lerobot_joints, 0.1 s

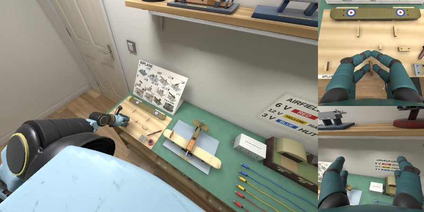R joints 17 55 32 144 -115 85 -62, 443 -305 588, 94 18 -29, 17 -98 -5, 112, tips 19 -66 131, 19 66 131, -19 66 131, -19 -66 131. L joints -49 30 27 114 52 -41 72, 319 444 73, 57 -3 -82, -4 -100 1, 0, tips 19 7 131, 19 -6 131, -19 -8 131, -19 11 131. Torso joints 855. Base. Head 33 52. Camera 114 41 728, 52 34 -79, 54 -84 0
{"right_j1.pos": 17.4, "right_j2.pos": 55.0, "right_j3.pos": 32.1, "right_j4.pos": 143.6, "right_j5.pos": -114.5, "right_j6.pos": 84.8, "right_j7.pos": -62.0, "right_grip.pos": 100, "right_thumb_x.pos": 18.6, "right_thumb_y.pos": -65.9, "right_thumb_z.pos": 131.2, "right_index_x.pos": 18.6, "right_index_y.pos": 65.7, "right_index_z.pos": 131.2, "right_middle_x.pos": -18.6, "right_middle_y.pos": 65.7, "right_middle_z.pos": 131.2, "right_ring_x.pos": -18.6, "right_ring_y.pos": -65.7, "right_ring_z.pos": 131.2, "left_j1.pos": -49.5, "left_j2.pos": 29.9, "left_j3.pos": 27.0, "left_j4.pos": 113.6, "left_j5.pos": 51.9, "left_j6.pos": -40.8, "left_j7.pos": 72.1, "left_grip.pos": 0, "left_thumb_x.pos": 18.6, "left_thumb_y.pos": 7.2, "left_thumb_z.pos": 131.2, "left_index_x.pos": 18.6, "left_index_y.pos": -6.1, "left_index_z.pos": 131.5, "left_middle_x.pos": -18.6, "left_middle_y.pos": -8.4, "left_middle_z.pos": 130.9, "left_ring_x.pos": -18.6, "left_ring_y.pos": 10.7, "left_ring_z.pos": 131.1, "t1.pos": 854.9, "forward.pos": 0.0, "left.pos": 0.0, "turn_left.pos": 0.0, "pan.pos": 33.0, "tilt.pos": 52.0}

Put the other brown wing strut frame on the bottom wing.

{"right_j1.pos": 17.4, "right_j2.pos": 55.0, "right_j3.pos": 32.1, "right_j4.pos": 143.6, "right_j5.pos": -114.5, "right_j6.pos": 84.8, "right_j7.pos": -62.0, "right_grip.pos": 100, "right_thumb_x.pos": 18.6, "right_thumb_y.pos": -65.8, "right_thumb_z.pos": 131.2, "right_index_x.pos": 18.6, "right_index_y.pos": 65.7, "right_index_z.pos": 131.2, "right_middle_x.pos": -18.6, "right_middle_y.pos": 65.7, "right_middle_z.pos": 131.2, "right_ring_x.pos": -18.6, "right_ring_y.pos": -65.7, "right_ring_z.pos": 131.2, "left_j1.pos": -49.5, "left_j2.pos": 29.9, "left_j3.pos": 27.0, "left_j4.pos": 113.6, "left_j5.pos": 51.9, "left_j6.pos": -40.8, "left_j7.pos": 72.1, "left_grip.pos": 0, "left_thumb_x.pos": 18.6, "left_thumb_y.pos": 5.9, "left_thumb_z.pos": 129.6, "left_index_x.pos": 18.6, "left_index_y.pos": -2.1, "left_index_z.pos": 129.1, "left_middle_x.pos": -18.6, "left_middle_y.pos": -2.9, "left_middle_z.pos": 129.3, "left_ring_x.pos": -18.6, "left_ring_y.pos": 5.1, "left_ring_z.pos": 129.3, "t1.pos": 854.9, "forward.pos": 0.0, "left.pos": 0.0, "turn_left.pos": 0.0, "pan.pos": 33.0, "tilt.pos": 52.0}
